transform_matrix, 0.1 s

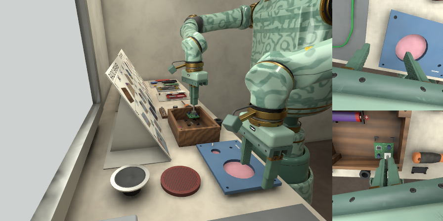R 431 28 897, -2 1 -100, 32 -95 -2, 4. L 382 403 859, 0 0 -100, 7 -100 0, 71. Base. Camera 611 729 1145, -9 -92 -37, -99 11 -3
right matrix: 0.947 0.321 -0.020 0.431 0.322 -0.947 0.011 0.028 -0.015 -0.017 -1.000 0.897; gripper: 0.004
left matrix: 0.998 0.068 0.005 0.382 0.068 -0.998 0.004 0.403 0.005 -0.003 -1.000 0.859; gripper: 0.071
base: 0.000 0.000 0.000

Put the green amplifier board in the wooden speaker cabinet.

right matrix: 0.946 0.307 -0.103 0.437 0.315 -0.946 0.072 0.027 -0.076 -0.101 -0.992 0.882; gripper: 0.000
left matrix: 0.998 0.068 0.005 0.384 0.068 -0.998 0.004 0.402 0.006 -0.004 -1.000 0.853; gripper: 0.047
